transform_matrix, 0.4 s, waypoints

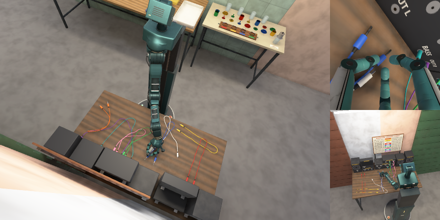R 562 198 36, 70 -17 -69, 13 -92 36, 23, tips 0 -21 153, 16 9 153, -17 10 153. Base. Camera 869 305 1374, -47 -10 -88, -39 91 11
matrix: 0.702 0.131 0.700 0.562 0.344 -0.923 -0.172 0.198 0.624 0.362 -0.693 0.036; gripper: 0.023; thumb: 0.000 -0.021 0.153; index: 0.016 0.009 0.153; middle: -0.017 0.010 0.153
base: 0.000 0.000 0.000

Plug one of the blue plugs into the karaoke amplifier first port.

matrix: 0.667 0.105 0.738 0.509 0.351 -0.917 -0.186 0.199 0.657 0.384 -0.649 0.046; thumb: 0.000 -0.020 0.152; index: 0.017 0.010 0.153
